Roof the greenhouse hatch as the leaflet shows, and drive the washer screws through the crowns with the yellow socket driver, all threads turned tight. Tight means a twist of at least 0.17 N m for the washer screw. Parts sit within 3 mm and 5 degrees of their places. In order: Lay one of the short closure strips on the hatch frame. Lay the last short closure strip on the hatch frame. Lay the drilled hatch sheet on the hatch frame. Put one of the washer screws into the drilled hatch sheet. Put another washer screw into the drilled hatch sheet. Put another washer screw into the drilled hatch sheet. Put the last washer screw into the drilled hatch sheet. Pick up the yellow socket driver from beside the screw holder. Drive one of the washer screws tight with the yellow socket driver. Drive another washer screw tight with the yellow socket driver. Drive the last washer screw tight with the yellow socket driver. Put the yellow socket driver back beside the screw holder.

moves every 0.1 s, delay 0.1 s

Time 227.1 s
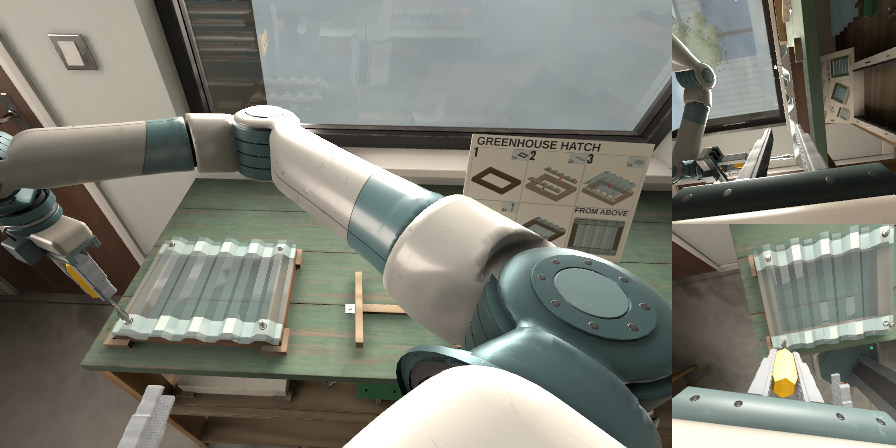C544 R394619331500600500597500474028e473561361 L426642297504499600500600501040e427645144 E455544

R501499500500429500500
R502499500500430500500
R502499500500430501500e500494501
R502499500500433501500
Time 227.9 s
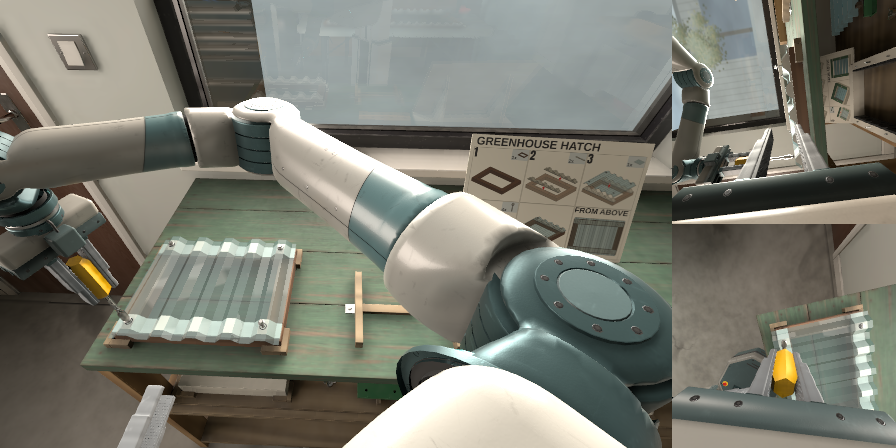C544 R394620331500600500537500593028e474559361 L426642297504499600500600501040e427645145 E455544

hold
hold
R502499499500523500500
R502500499500546500500
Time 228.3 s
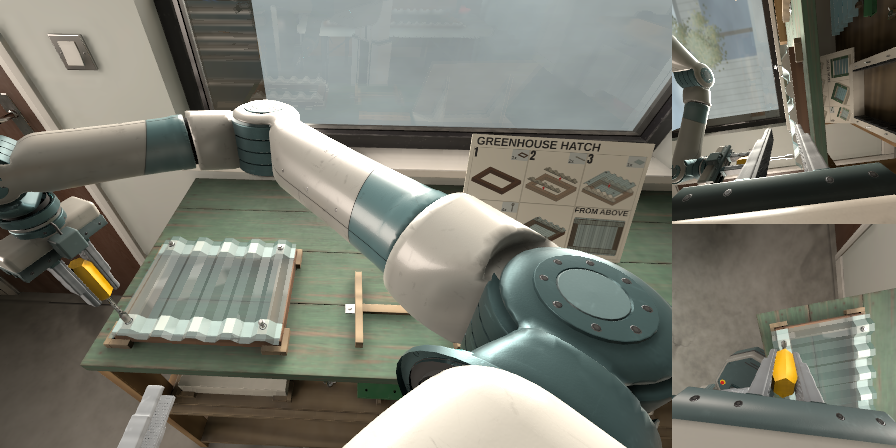C544 R394621331500600500536500593028e474559361 L426642297504499600500600501040e427645145 E455544

R502500499500564500500
R501500499499569500500e499503499
R501500500499570499500
R501500500499571499500
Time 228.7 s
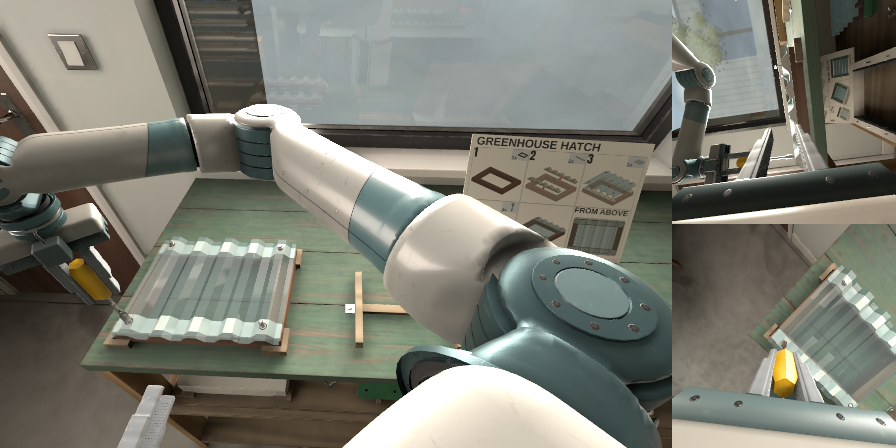C544 R394621331499600500589500546028e474561361 L426642297504499600500600501040e427645144 E455544

R501500499500571499500
R501500499500571500500
R501500499500571500500
R501500500499571500500e500507499
